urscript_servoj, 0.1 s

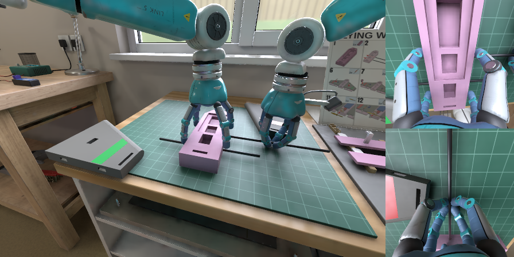R joints 98 39 -114 84 -72 54 115, 513 -171 20, 1 2 -100, -50 87 1, 8, tips 0 -11 123, 11 0 123, 0 11 123, -10 0 123. L joints 89 13 -85 55 -83 74 -1, 518 -18 41, -3 -8 -100, 50 -86 5, 117, tips 0 64 124, 65 0 124, 0 -66 124, -66 0 124. Torso joints 410. Base. Head 3 28. Camera 169 5 231, 88 4 -46, 5 -100 0
servoj([1.7048, 0.6852, -1.9820, 1.4634, -1.2481, 0.9388, 2.0071]) # right
rq_move(238) # right
set_thumb([0.000, -0.011, 0.123]) # right
set_index([0.011, 0.000, 0.123]) # right
set_middle([0.000, 0.011, 0.123]) # right
set_ring([-0.010, 0.000, 0.123]) # right
servoj([1.5529, 0.2188, -1.4909, 0.9685, -1.4484, 1.2992, -0.0177]) # left
rq_move(19) # left
set_thumb([0.000, 0.064, 0.124]) # left
set_index([0.065, 0.000, 0.124]) # left
set_middle([0.000, -0.066, 0.124]) # left
set_ring([-0.066, 0.000, 0.124]) # left
set_torso([0.410])
set_base([0.000, 0.000, 0.0000])
set_head([0.0490, 0.4814])

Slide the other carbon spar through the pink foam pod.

servoj([1.7037, 0.6745, -1.9790, 1.4520, -1.2455, 0.9419, 2.0071]) # right
rq_move(255) # right
set_thumb([0.000, -0.006, 0.121]) # right
set_index([0.005, 0.000, 0.120]) # right
set_middle([0.000, 0.003, 0.119]) # right
set_ring([-0.003, 0.000, 0.120]) # right
rq_move(21) # left
set_middle([0.000, -0.065, 0.124]) # left
set_ring([-0.065, 0.000, 0.124]) # left
set_base([0.000, 0.000, 0.0001])
